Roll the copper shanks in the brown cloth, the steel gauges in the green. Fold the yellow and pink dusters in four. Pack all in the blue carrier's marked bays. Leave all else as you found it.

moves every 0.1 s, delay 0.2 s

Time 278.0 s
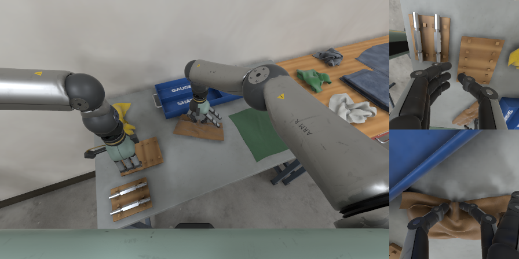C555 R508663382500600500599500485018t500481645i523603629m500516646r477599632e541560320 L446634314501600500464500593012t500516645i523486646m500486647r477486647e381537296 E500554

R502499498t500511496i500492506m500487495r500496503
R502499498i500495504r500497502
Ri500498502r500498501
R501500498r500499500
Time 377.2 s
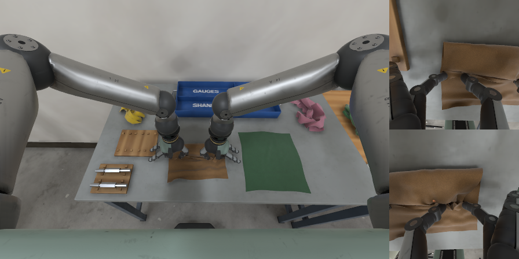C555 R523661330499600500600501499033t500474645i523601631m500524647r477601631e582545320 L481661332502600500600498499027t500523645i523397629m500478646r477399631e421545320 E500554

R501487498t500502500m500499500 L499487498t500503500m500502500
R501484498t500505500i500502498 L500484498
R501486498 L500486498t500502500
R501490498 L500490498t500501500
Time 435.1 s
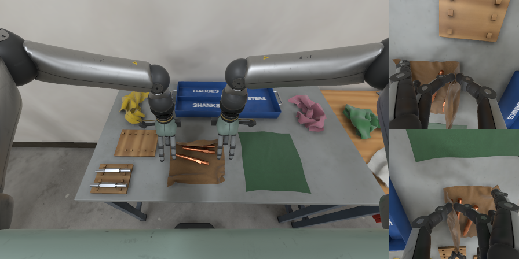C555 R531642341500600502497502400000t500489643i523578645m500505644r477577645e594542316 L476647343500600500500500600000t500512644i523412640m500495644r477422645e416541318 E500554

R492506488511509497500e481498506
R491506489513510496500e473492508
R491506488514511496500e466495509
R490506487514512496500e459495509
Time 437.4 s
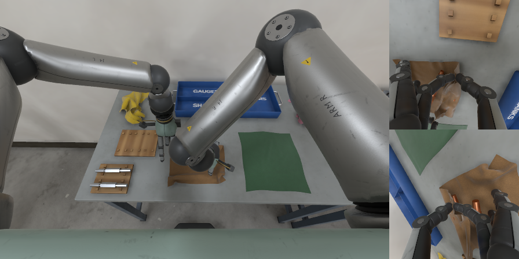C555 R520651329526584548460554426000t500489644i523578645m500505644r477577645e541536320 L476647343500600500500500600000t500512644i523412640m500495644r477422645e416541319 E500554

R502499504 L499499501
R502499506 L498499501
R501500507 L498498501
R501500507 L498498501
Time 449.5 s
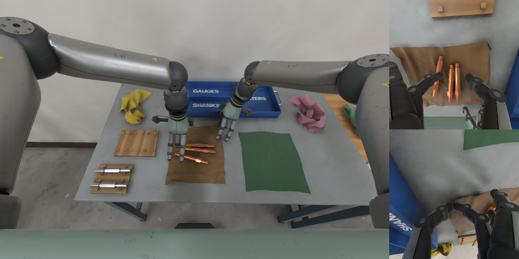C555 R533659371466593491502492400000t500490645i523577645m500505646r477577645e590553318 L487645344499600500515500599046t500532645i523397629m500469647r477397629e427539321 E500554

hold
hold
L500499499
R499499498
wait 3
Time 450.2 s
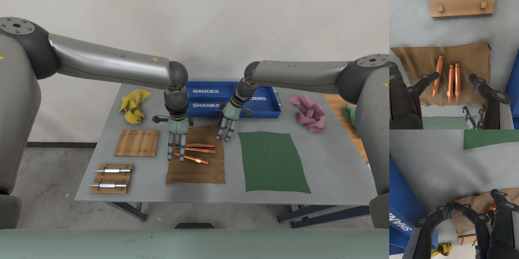C555 R533659371466593491502492400000t500490645i523577645m500505646r477577645e590553318 L487645344499600500515500599059t500539645i523397629m500463647r477397629e427539321 E500554

Lt500502500i500502501m500498500r500501501
Lt500511502i500508506m500489502r500508506
Lt500522503i500517512m500478503r500518513
Lt500531500i500523514m500469500r500524515
Lt500527498i500521512m500478499r500521512
Lt500518497m500485497
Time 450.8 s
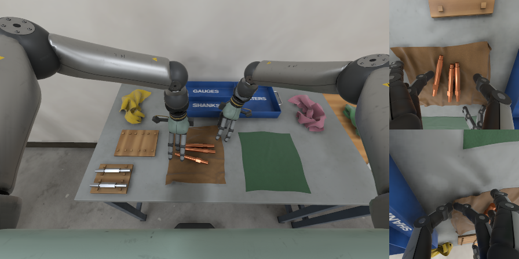C555 R533659371466593491502492400000t500490645i523577645m500505646r477577645e590553318 L487645344499600500515500599088t500553648i523408637m500447650r477408637e427539321 E500554

Lm500493498
hold
hold
Lt500499500i500501500r500501500
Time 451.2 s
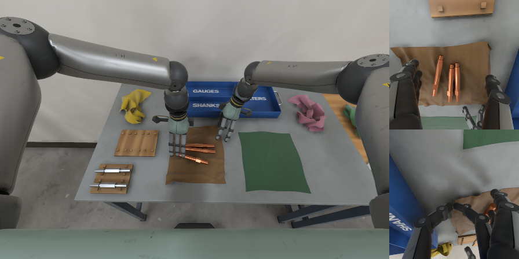C555 R533659371466593491502492400000t500490645i523577645m500505646r477577645e590553318 L487645344499600500515500599126t500575646i523425647m500427647r477425646e427539321 E500554

L500500498t500496502i500503501m500502501r500503501
L501500497t500499500i500502500m500501500r500502500
L501500497t500496500i500504500m500505500r500504500
L501500496500501500500t500497499
L502500496t500496499i500504499m500504499r500504499
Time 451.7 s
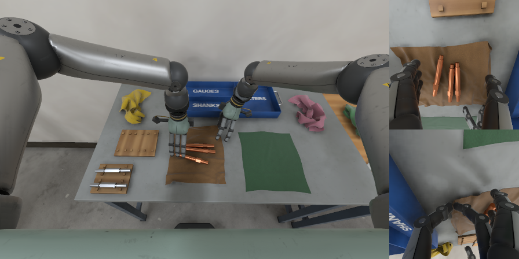C555 R533659371466593491502492400000t500490645i523577645m500505646r477577645e590553318 L488645344499600500514500599126t500573646i523428647m500428647r477428647e427539321 E500554

L502501495500501500500i500504499m500504499r500504499
L502501495t500497500i500504500m500504500r500504500
L503501495500501499500t500497500i500505500m500505500r500505500
L503501494500502499500t500496500i500505500m500505500r500505500
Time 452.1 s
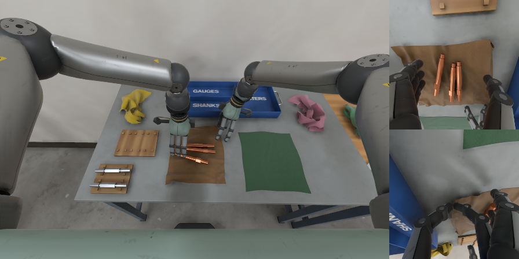C555 R533659371466593491502492400000t500490645i523577645m500505646r477577645e590553318 L489645342499600500516500599118t500569645i523433647m500434647r477433647e427540321 E500554

L503501494i500505500m500505500r500505500
L503501494500501500500t500496499i500505500m500505500r500505500
L503501493500502500500t500494499i500505500m500505500r500505500
L504501493t500496500i500505500m500505500r500505500
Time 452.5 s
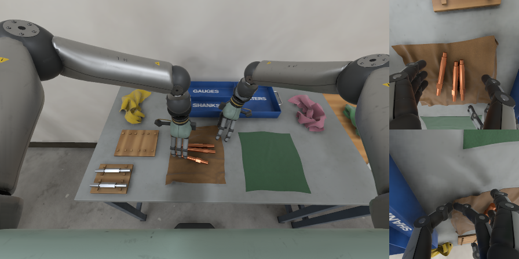C555 R533659371466593491502492400000t500490645i523577645m500505646r477577645e590553318 L490646340500600500518500598108t500565646i523439647m500440647r477439647e428540321 E500554

L504502493501502500500t500494500i500505500m500505500r500505500
L503502493t500496500i500505500m500505500r500505500
L503502493500501500500t500493500i500505500m500505500r500505500
L504501493500502500500t500496500i500505500m500505500r500505500
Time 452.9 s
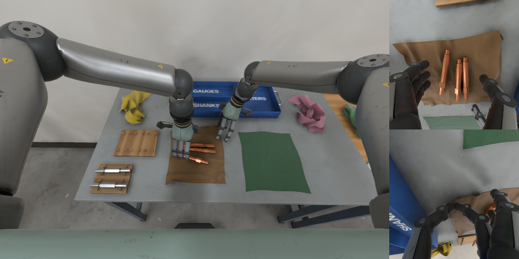C555 R533659371466593491502492400000t500490645i523577645m500505646r477577645e590553318 L492647338500600500520500598097t500560645i523445647m500445646r477445647e429541322 E500554

L504501493t500497500i500505500m500504500r500505500
L504502493500501500500t500496500i500505500m500505500r500505500
L504502493500502500500i500505500m500504500r500505500
L504502493t500494500i500505500m500505500r500505500
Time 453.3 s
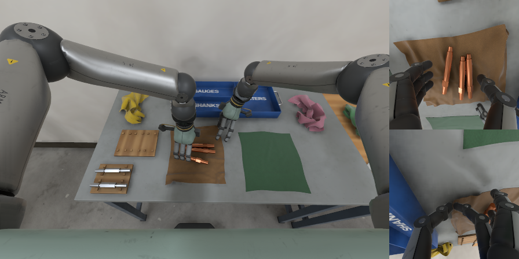C555 R533659371466593491502492400000t500490645i523577645m500505646r477577645e590553318 L494648335500600500522500597087t500555645i523451647m500451646r477450647e430541322 E500554

L503501493500501500500i500504500m500504500r500504500
L503501493500501500500t500494500i500505500m500505500r500505500
L503501494500502499500i500504500m500504500r500504500
L503501494t500495500i500505500m500505500r500505500
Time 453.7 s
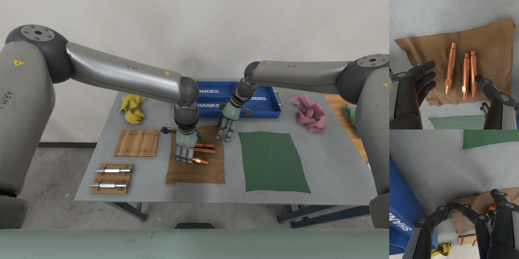C555 R533659371466593491502492400000t500490645i523577645m500505646r477577645e590553318 L495649333500600500524500597077t500550645i523456647m500456646r477456646e432542322 E500554

L502501495500501500500t500493500i500504500m500505500r500504500
L502501495500501500500t500495500i500505500m500505500r500505500
L502501495500501500500t500495500i500505500m500505500r500505500
L502501496500501500500t500494500i500505500m500505500r500505500
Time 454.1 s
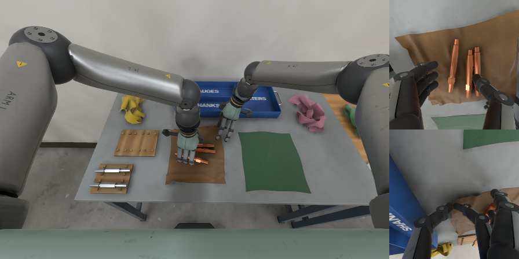C555 R533659371466593491502492400000t500490645i523577645m500505646r477577645e590553318 L497650331500600500527500596066t500545645i523461647m500461646r477461646e433543322 E500554

L501500497i500505500m500504500r500505500
L501500497t500494500i500505500m500505500r500505500
Lt500495500i500504500m500504500r500505500
L500500498500501500500t500495500i500503500r500503500
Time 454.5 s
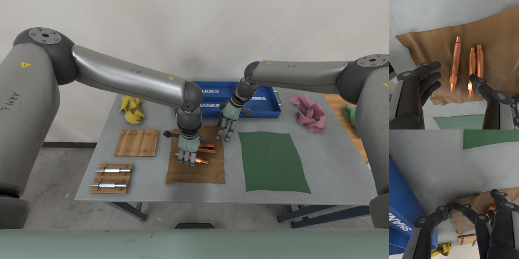C555 R533659371466593491502492400000t500490645i523577645m500505646r477577645e590553318 L498651329500600500528500596055t500539645i523467647m500467646r477466647e434544322 E500554

Lt500495500m500502500
Lt500497500r500501500
Lt500493498i500504499m500504499r500504499
Lt500499500i500501500m500501500r500501500
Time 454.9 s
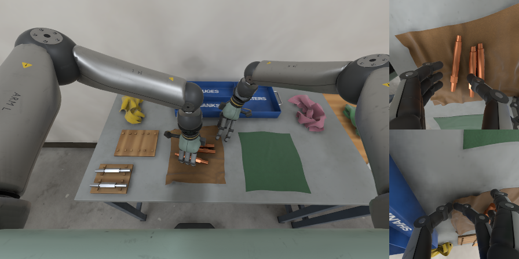C555 R533659371466593491502492400000t500490645i523577645m500505646r477577645e590553318 L498651329500600500529500596046t500534645i523470647m500470647r477470647e434544323 E500554

Lt500499500i500501500m500501500r500501500
L499501498m500499500
L499504498t500496500i500502500m500501500r500502500
L499507497t500499500i500501500r500501500
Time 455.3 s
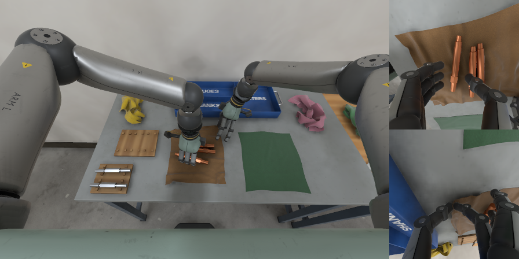C555 R533659371466593491502492400000t500490645i523577645m500505646r477577645e590553318 L498651329500600500529500596041t500531645i523472646m500472646r477472646e434544323 E500554

L499509497t500496500i500504500m500504500r500504500
L498509498t500495500i500505500m500504500r500504500
L499508498m500504500r500504500
L499507498t500499500i500501500m500500501r500501500
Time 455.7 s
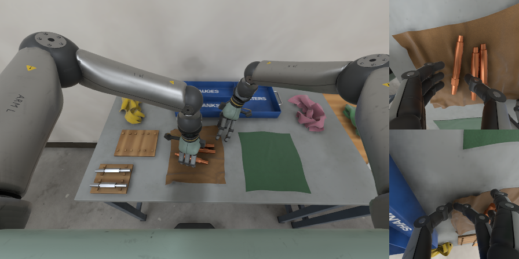C555 R533659371466593491502492400000t500490645i523577645m500505646r477577645e590553318 L498654328500600500529500596038t500529645i523474646m500473646r477474646e435546323 E500554

L499506499t500495499i500502500m500502500r500503500
L499506499t500499500i500501500m500501500r500501500
L500506499t500498500
L500505499t500493498i500504499m500504499r500503499
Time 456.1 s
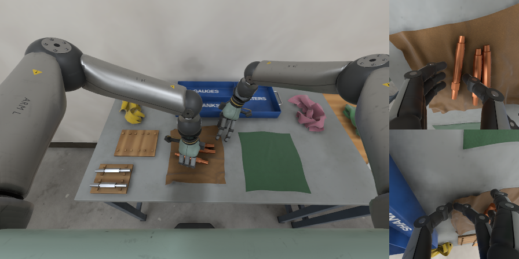C555 R533659371466593491502492400000t500490645i523577645m500505646r477577645e590553318 L498658328500600500529500596031t500525645i523477646m500476647r477477646e435548323 E500554

L499504499t500500501i500500501m500501500r500500501
Lt500496499i500502500m500502500r500502500
L499501498t500503501i500499500m500500501r500499500
Li500499500
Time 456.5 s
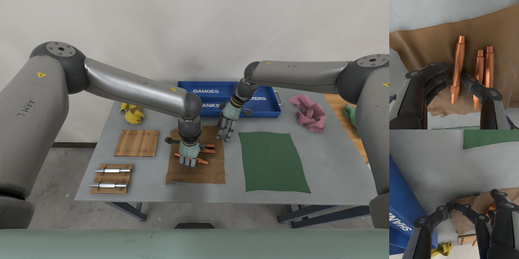C555 R533659371466593491502492400000t500490645i523577645m500505646r477577645e590553318 L498660328500600500529500596025t500521644i523480646m500479646r477479646e435550323 E500554

L500500499t500503501r500499500
hold
hold
Lt500499500
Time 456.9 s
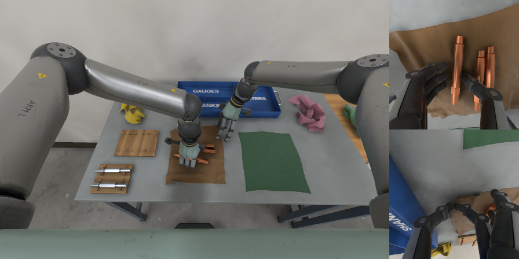C555 R533659371466593491502492400000t500490645i523577645m500505646r477577645e590553318 L498661328500600500529500596027t500523645i523479646m500478647r477479646e435550323 E500554

Lt500498500i500502500m500502500r500501500
Lt500497499i500501500m500502499
L499499499501500500500t500493498i500503499m500504499r500503500
Lt500497500i500502500m500503500r500502500
Lt500497499m500502500r500501500
Lt500491497i500505499m500505499r500504499
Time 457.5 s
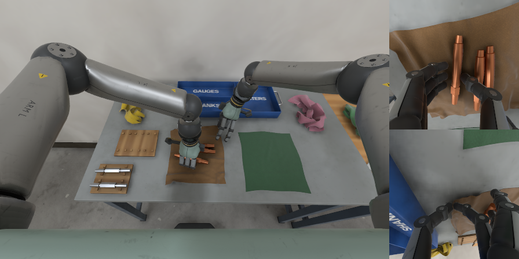C555 R533659371466593491502492400000t500490645i523577645m500505646r477577645e590553318 L498661328500600500529500596023t500521645i523480646m500481646r477480646e435550323 E500554

Lt500488496i500507498m500506498r500506498
L500500499t500484494i500509497m500508497r500509497
Lm500507498r500507498
Lt500489495i500507498
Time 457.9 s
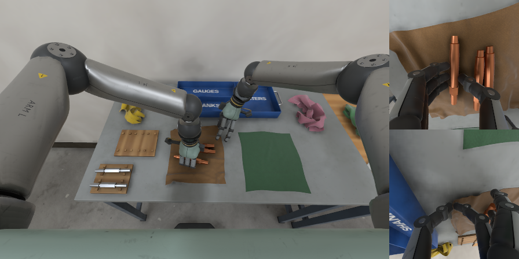C555 R533659371466593491502492400000t500490645i523577645m500505646r477577645e590553318 L498661328500600500529500596013t500515643i523484646m500485646r477483646e435550323 E500554

Lt500487495i500508498m500508498r500508498
Lt500485493i500509497m500509497r500509497
Lt500484493i500510497
Lm500509497r500509497
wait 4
L500499499
L500497499
L500494499
L499490500
L499488500e499490500
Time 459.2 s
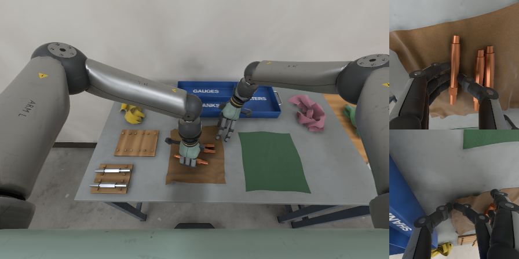C555 R533659371466593491502492400000t500490645i523577645m500505646r477577645e590553318 L498660328500600500529500596011t500514643i523485646m500486646r477484646e436550323 E500554

R499498499 L499488499
L500489499
L500490499
L499492499
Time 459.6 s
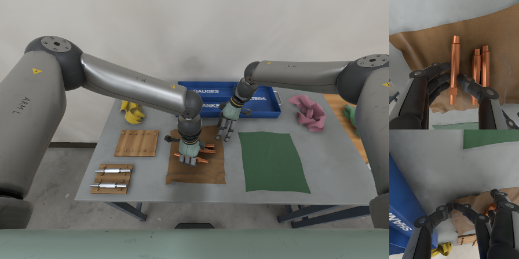C555 R533659371466593491502492400000t500490645i523577645m500505646r477577645e590553318 L498657328500600501529499596011t500514643i523485646m500486646r477484646e435547323 E500554

L499494499
hold
hold
hold
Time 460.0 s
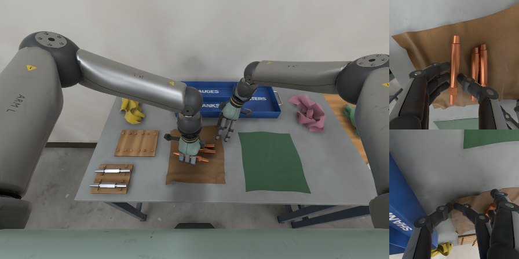C555 R533659371466593491502492400000t500490645i523577645m500505646r477577645e590553318 L498654328500600500529500596011t500514643i523485646m500486646r477484646e435545323 E500554

L501497505500497500500
L503496512500495500500
L505495520500492500500
L507495526500490500500
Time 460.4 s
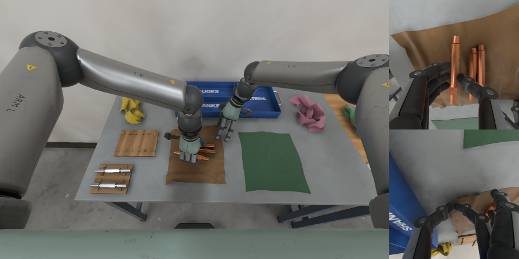C555 R533659371466593491502492400000t500490645i523577645m500505646r477577645e590553318 L498653330500600500526500597011t500514643i523485646m500486646r477484646e435545323 E500554

L508496529500490500500
L507497528500491500500
L506498527500492500500
L506499528500492499500
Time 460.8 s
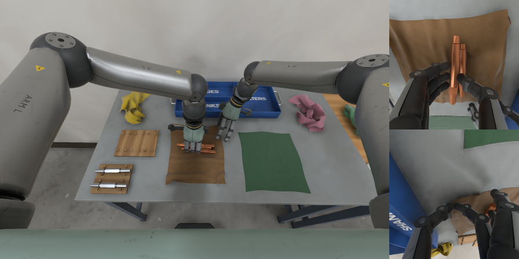C555 R533659371466593491502492400000t500490645i523577645m500505646r477577645e590553318 L501652342500600500512500599011t500514643i523485646m500486646r477484646e439546323 E500554

L506501525501493499500
L505503520501494500500
L503510511
L500514504
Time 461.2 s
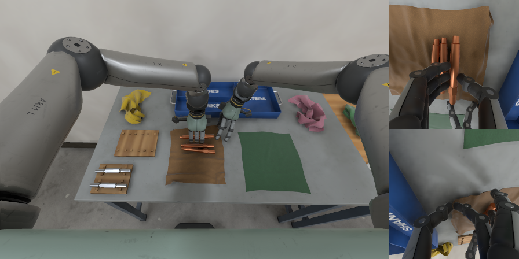C555 R533659371466593491502492400000t500490645i523577645m500505646r477577645e590553318 L504653353500600500501500600011t500514643i523485646m500486646r477484646e444548323 E500554

L499510499
hold
L499498499
hold
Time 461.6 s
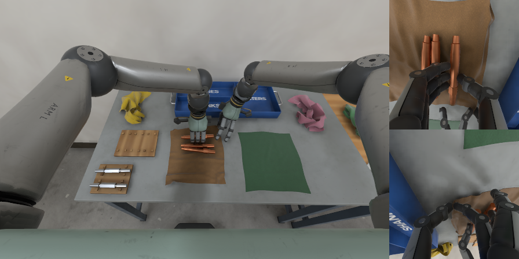C555 R533659371466593491502492400000t500490645i523577645m500505646r477577645e590553317 L505658355500600500499500600011t500514643i523485646m500486646r477484646e448552323 E500554

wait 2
L499499499
L499500498
L499501498
L499501498
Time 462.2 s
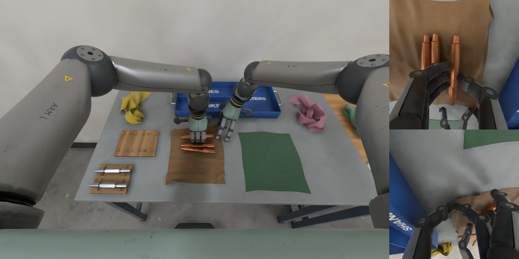C555 R533659371466593491502492400000t500490645i523577645m500505646r477577645e590553318 L505658356500600500499500600011t500514643i523485646m500486646r477484646e448552323 E500554

L499502499
L500502499500499500500
L500502498
L499501498
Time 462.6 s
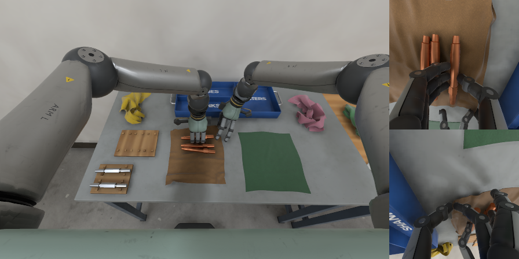C555 R533659371466593491502492400000t500490645i523577645m500505646r477577645e590553318 L505659356500600500499500600011t500514643i523485646m500486646r477484646e448553323 E500554

L499501498
L499501499
L499501499
hold
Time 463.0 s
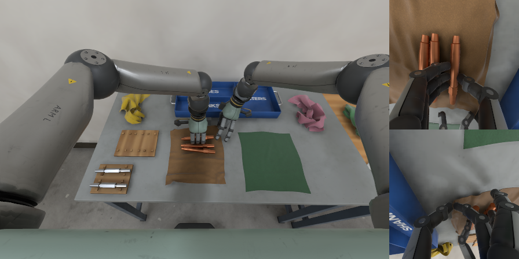C555 R533659371466593491502492400000t500490645i523577645m500505646r477577645e590553318 L505660355500600500498500600011t500514643i523485646m500486646r477484646e448554323 E500554

L499498499
hold
hold
hold
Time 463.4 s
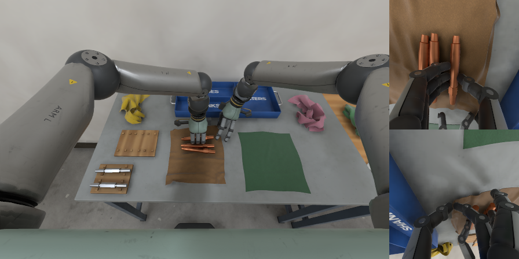C555 R533659371466593491502492400000t500490645i523577645m500505646r477577645e590553318 L505661356500600500498500600011t500514643i523485646m500486646r477484646e449554323 E500554

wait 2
L499499498
hold
Lt500487495i500508498m500508498r500508498
R499499498 Lt500491496i500505498m500505498r500505498
L499499499500501500500t500497499i500502499m500502499r500502499
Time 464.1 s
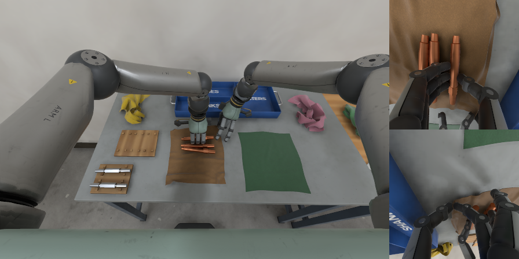C555 R533659371466593491502492400000t500490645i523577645m500505646r477577645e590553318 L505661355500600500498500600011t500514643i523485646m500486646r477484646e449554323 E500554

R499498498 Lt500499500i500500499m500500499r500500499
Lt500500499i500499500r500499500
L499497498t500499499i500501500r500501500
L499485498t500499499i500501500m500500501r500500501
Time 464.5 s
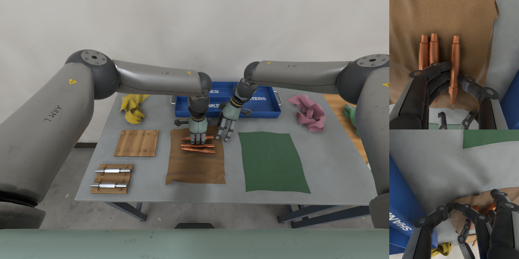C555 R533659370466593491502492400000t500490645i523577645m500505646r477577645e590553318 L505661355500600500499500600013t500515644i523484646m500485646r477483646e449554323 E500554

L498474499t500501500i500499500m500498500r500499500
R499499498500500499500 L496477499501500499500t500506500i500494500m500493500r500494500
R499499498500500498500 L493486499t500504501i500497500m500497500r500497500
R499499499500500496500 L488491500t500507501i500495500m500495500r500495500
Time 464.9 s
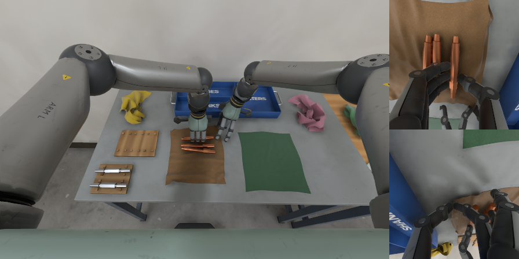C555 R533659370465593491502492400000t500490645i523577645m500505646r477577645e590553318 L505655355500600500499500600013t500515643i523484646m500484646r477483646e447550323 E500554

R499499499500500495500 L484492501
R499499499501500494500 L481494500499501500500t500507501i500494500m500494500r500494500
R499499499501500493500 L478495500t500504501i500498501m500498501r500497501
R499498499500500493500 L477495500t500506501i500495501m500495501r500495501
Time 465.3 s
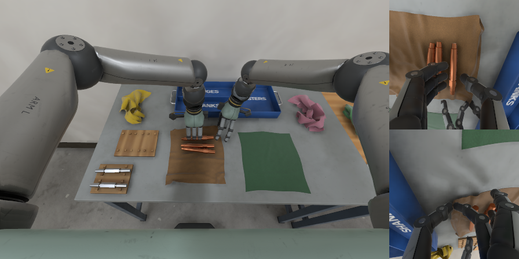C555 R532659370470595491502491400000t500490645i523577645m500505646r477577645e587552319 L500650356501600501499499600025t500521644i523479646m500479646r477478646e441547323 E500554

R499498499500500493500 L477495500t500503500i500498500m500498500r500498500
R499499499500500494500 L479496500t500506500i500495500m500495500r500495500
R499500498500500495500 L482498500500501500500t500501500i500499500m500499500r500499500
R500500498500500496500 L487499500t500504500i500496500m500496500r500496500
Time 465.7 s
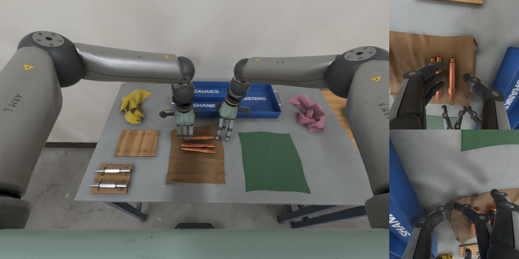C555 R533659370480598492501492400000t500490645i523577645m500505645r477577645e582551320 L491648356501600500500500600035t500527645i523474647m500475647r477473647e433545322 E500554

R500499499500500497500 L492498499t500506500i500494500m500494500r500494500
L496498499t500510500i500491500m500490500r500490500
Lt500509500i500492500
Lm500494500r500496500
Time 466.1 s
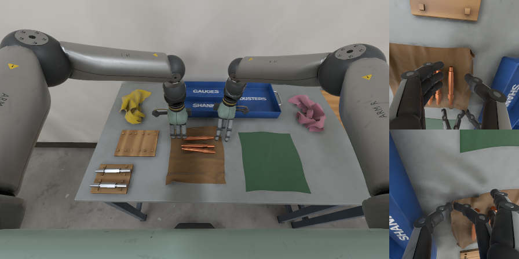C555 R533659370486599491500491400000t500490645i523577645m500505645r477577645e579550321 L485648357501600500501500600042t500531645i523470647m500470647r477469647e428544322 E500554

L500500498
Li500498500r500499500
R499499498 Lt500506502i500490501m500494501r500491501
Lt500518504i500472500m500483503r500472500
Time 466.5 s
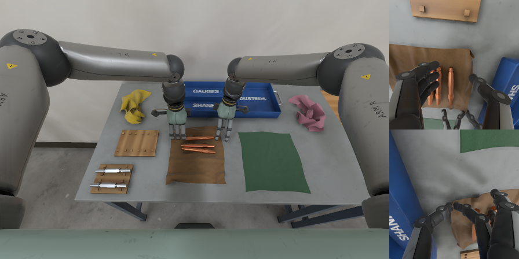C555 R533659370486599491500491400000t500490645i523577645m500505645r477577645e579550321 L485648357501600500501500600059t500539645i523463647m500462647r477462647e428544322 E500554

Lt500527502i500448490m500472501r500454493
Lt500529499i500453487m500471499r500449484
Li500467486m500480497r500469488
Lt500512497i500482488r500483490
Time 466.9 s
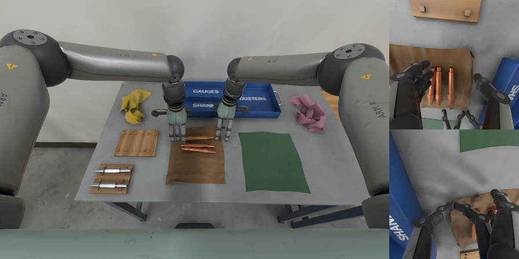C555 R533659370486599491500491400000t500490645i523577645m500505645r477577645e579550321 L485648357501600500501500600090t500554648i523435647m500446649r477436647e428544322 E500554

Lt500506498i500490492r500491493
Lr500492494
Lt500500499m500501500
L499499499t500498501i500497497m500504502r500499499
